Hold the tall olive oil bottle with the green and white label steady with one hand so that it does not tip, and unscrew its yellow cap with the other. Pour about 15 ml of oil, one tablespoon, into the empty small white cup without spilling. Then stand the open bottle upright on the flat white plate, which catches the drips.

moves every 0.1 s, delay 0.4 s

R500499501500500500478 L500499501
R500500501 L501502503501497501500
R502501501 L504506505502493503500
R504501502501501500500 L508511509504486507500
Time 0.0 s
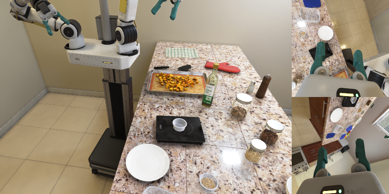C535 R407558459560567457578460548072e325554534 L516539434455578457424492565072e483515510

R505501502502502500500 L512517512507479510500
R506502502502502500500 L516522516509472514500
R507504502502502500500 L519526519510466518500
R509504502503502500500 L521529521511463521500
R510505502503502500500 L522530521512461523500
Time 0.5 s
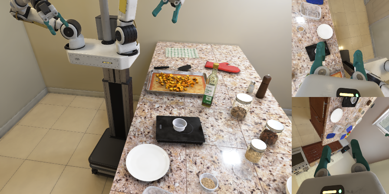C535 R408559459560567457579460547050e325554533 L518543436456577454417484553072e482515511

R511505502503503500500 L522529521512460524500
R513506501504503500500 L521528520511460525500
R514506502505504500500 L520527520510460526500
R515507502505505499500 L519527520509460527500
R516508502506505499500 L518526520508462528500
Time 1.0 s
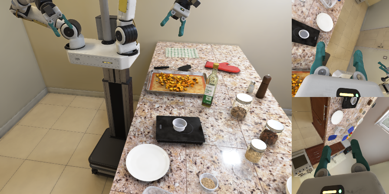C535 R412561459558569458580458542050e327550532 L528557445462572442415448492072e481514516

R517509502507505500500 L518526520507462529500
R518508502507506500500 L518525519506462529500
R519509502507507500500 L517525519505462530500
R519509502507507500500 L516525519503463531500
R519509503507507500500e520480495 L516525519502464532500
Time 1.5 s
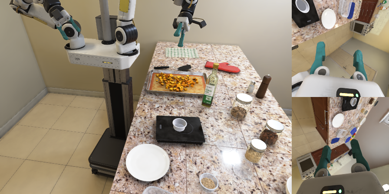C535 R420565460555573460583454531050e331544530 L538571455472566430473425440072e481514518

R519509502507507500500 L516524518501464532500
R520508503507508500500 L516524518500464533500
R519509502508508500500 L515524518498465533500
R519509502508508500500 L515523518497466533500
R518509502507508501500 L514522518495466534500
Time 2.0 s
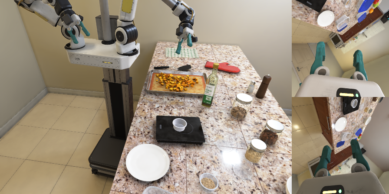C535 R429570460551578463586451516050e339535526 L546583464486560421547434442072e485515517

R518508503507508501500e520491489 L513522518494467534500
R518508503507509501500e520494488 L513522518492467534500e519508497
R519509503507509500500e521494488 L513523517491467534500
R519508502507509501500e521495488 L513523517489468535500
R519509502508509501500e522495487 L512522517487469535500
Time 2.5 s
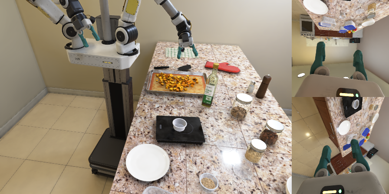C535 R440575461544584468588452496050e351527523 L555597473506552415599485497072e492517513

R518509502508510501500e523496488 L512522517485469534500
R518509502507510501500e521498487 L512522517484469534500
R518508503506509501500e521499487 L511522517482470533500
R518508503506510501500 L510522517481471533500
R518508503506510501500 L510522517479472533500
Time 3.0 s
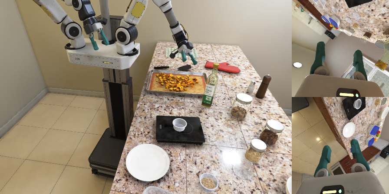C535 R450580462538588473586455475050e362524516 L562609482525544414575547546072e503522511

R519509503507510502500 L511521516477472532500
R518509502507510502500 L511521516475472532500
R517508502506510502500 L510521515474474531500
R515508502505510502500 L509522515472474530500
R514507502505509502500 L508522514471475528500
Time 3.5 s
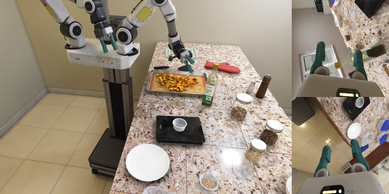C535 R460585463531592477581462455050e374523511 L568620490545536418507590543072e516530511

R513507501505508501500 L508522514469475528500
R512506501504507501500 L509521513468476527500
R511505501503507501500 L508521513466477526500
R510505501503507501500 L508522512465478524500
R508505502503506501500 L508522510464479522500
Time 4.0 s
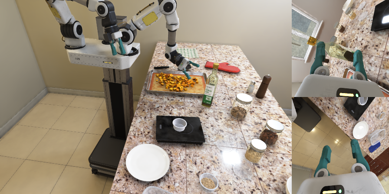C535 R469589464524595482574470440050e385525505 L573631497563528427454588494072e527541517

R507504502502505501500 L508521508464480520500
R506503501502504501500 L507520505469483516500
R504502500502503501500 L507520503477488511500
R503501500501502501500 L507518500487493506500
R502501500501502501500 L506514498495497503500
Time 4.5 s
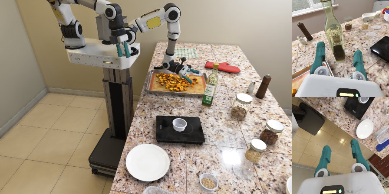C535 R475592464520597486566476429050e392528501 L578644503580518443441532426072e535554527

L503509497
hold
hold
hold
R499500501
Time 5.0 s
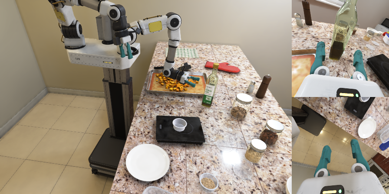C535 R478594464517598487563479425050e396530499 L583653504586514451451500413072e538567533

hold
hold
R498499500
L499498500e499500504
R498499501
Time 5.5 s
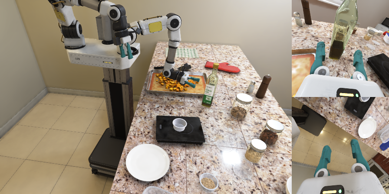C535 R478594465517598487563479425050e396530499 L583654503586514451451500413072e538567533

hold
hold
hold
L504501498
L509502494
L517504489e502507498
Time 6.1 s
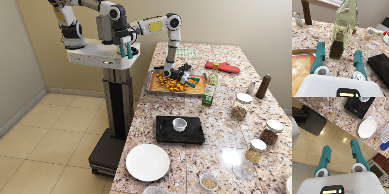C535 R478594465517598487563479425050e396530500 L583653503586514451451500413072e538567534

L523505486499499500500e502509499
L526504485e502510498
L525502485e502508496
L520500488e501505499
L515498491
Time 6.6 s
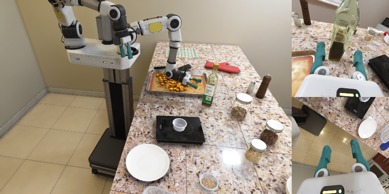C535 R478594465517598487563479425050e396530499 L587654501586514451451500413072e538569533

L510499494
L507499495
hold
hold
hold
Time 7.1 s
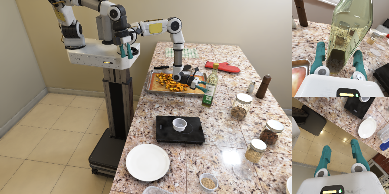C535 R478594465517598487563479425050e396530499 L598656495587513452451499413072e539572533

L499498501500500500460
L499498501500500500460
L499499500500500500460
hold
L499499500
L499499501500500500460
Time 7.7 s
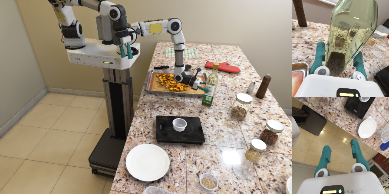C535 R478594465517598487563479425050e396530500 L601656493587514452451499413072e539573532

L499499501500500500490
L499499501500500500490
L499499500500500500490
hold
hold
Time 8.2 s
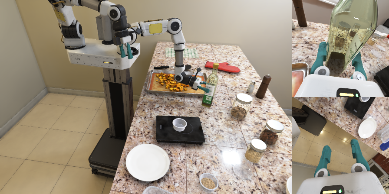C535 R478594465517598487563479425050e396530499 L601656493587514452451499413063e539573532

hold
hold
L495495499500501500500
L489492497500503500500
L480489494500506499500
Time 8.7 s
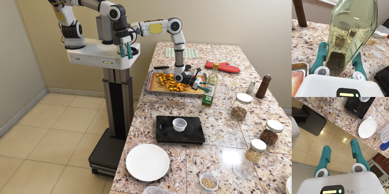C535 R478594465517598487563479425050e396530499 L601656493587514452451499413063e539573532

L471489492500510499500
L460492488500513499500
L453495485500516499500
L448497484499517499500
L446497483499518499500
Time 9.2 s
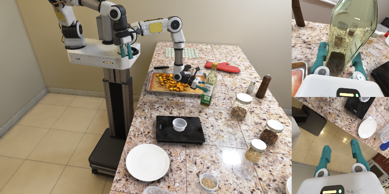C535 R478594464517598487563479425050e396530500 L598655492585515450449499414063e539570532

L446498483499518500500
L445498483500519500500
R500501500500501500500 L444499483500519500500
R504503500501502500500 L444499484499518499500
R508505501502504501500 L445499484499518500500e502507492
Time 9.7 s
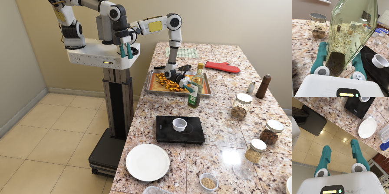C535 R478594465517598487563479425050e396530500 L574652485568514428428500431063e538567531

R512506501503507502500 L445499484499518500500e502507492
R516506502504510503500 L444499484500519500500
R519507503506513504500 L444499484500519500500
R522509503507516505500 L444498484499519500500
R524512502507517506500 L444499485499518500500
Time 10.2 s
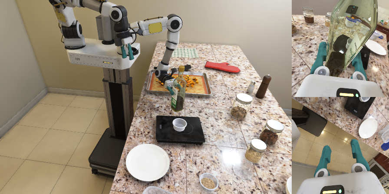C535 R480595464516598488560481423050e398532498 L547653476543514411410500457063e539568528

R523514500505515505500 L446500486499517500500
R519515498503512504500 L450502487500516500500
R514514497502508503500 L458503490500514500500
R510513497501505502500 L466504493500511500500
R507511497 L478505496499507500500
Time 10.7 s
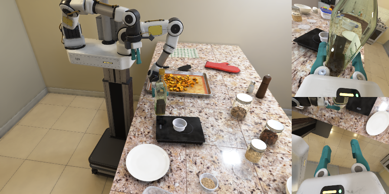C535 R490600465506600496541494409050e413541495 L519653468513515402401500486063e540572520

R505508498500501500500 L487505498499504500500
R504505498 L494503500
R502504499
hold
hold
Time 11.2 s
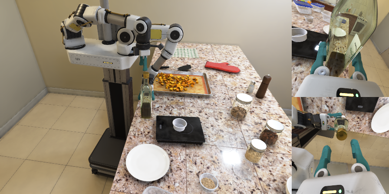C535 R498607463500600500529500404050e425552495 L501655463493515401400500507063e540578512

R499499500
hold
hold
R498505501
R498510501
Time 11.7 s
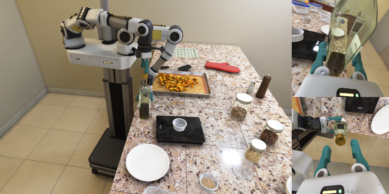C535 R500609463500600500529500404050e427555496 L500656462491514401400500509063e540579511

R498516501
R498518501
R499517501
R499512501
R499507501
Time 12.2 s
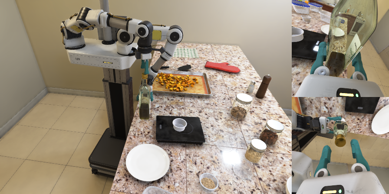C535 R500611462500600500529500404050e427556495 L500656462491514401400499509063e540579511

hold
hold
R498499501500500500460
R498499501500500500460
R499499501500500500460
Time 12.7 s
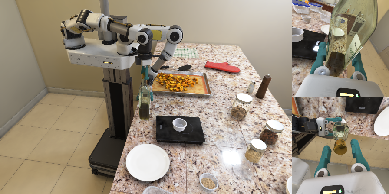C535 R500619463500600500529500404050e427558494 L500656462491514401400499509063e540579511

R499499500500500500460
R499499500500500500468
hold
hold
R499499501500495499500
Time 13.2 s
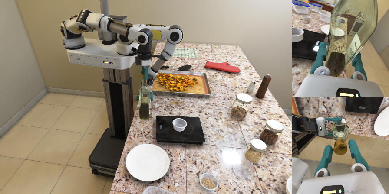C535 R499619463500600500529500404032e427558494 L500656462491514401400499509063e540579511

R499499501499488499500
R499499501499479500500
R499499500500472500500
R499499500500463500500
R499499500499455500500
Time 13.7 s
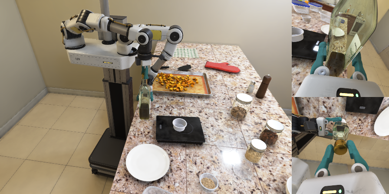C535 R499619462500600500531500405031e427558494 L500656462491514401400499509063e540579511

R499499501499449499500
R499499501499446499500
R499499501499444500500
R499499500500444500500
R499499500500444499500
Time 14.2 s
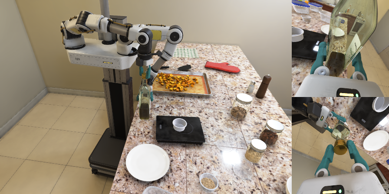C535 R499619462500600500570500429031e427559493 L500656462491514401400499509063e540579511

R499499500500444499500
R499499501499444499500
R499499501500444499500
R499499501500444500500
R499499500500444500500
